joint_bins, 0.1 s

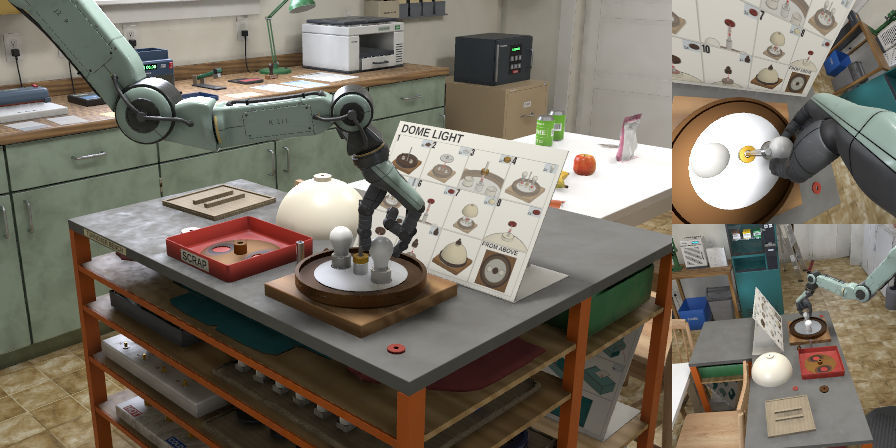R joints 22 30 67 4 -76 -9, 677 -204 115, -26 6 -96, 94 -21 -27, 22, tips 20 28 148, 20 84 150, 8 53 76, -13 51 68. Torso joints 836. Base. Camera 147 -1456 606, 32 90 -31, 94 -34 -1

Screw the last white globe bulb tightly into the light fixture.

125 127 130 117 126 157 15 128 128 128 128 128 128 128 128 128 128 128 128 128 128 128 128
